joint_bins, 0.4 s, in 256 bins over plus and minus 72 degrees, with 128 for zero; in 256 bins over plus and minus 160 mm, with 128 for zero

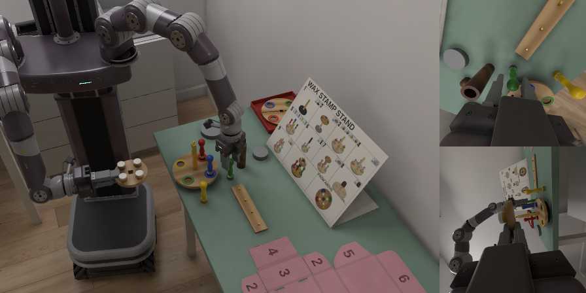R joints -17 86 9 66 -81 -87 109, 449 164 168, -13 99 0, -1 0 -100, 11. L joints 49 56 23 75 0 26 -10, 355 528 83, 0 1 -100, 63 -78 0, 40. Torso joints 877. Base. Camera 1444 370 1279, -70 8 -71, 11 99 0

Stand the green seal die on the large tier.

128 128 128 128 128 128 128 0 128 128 128 128 128 128 128 0 128 128 128 128
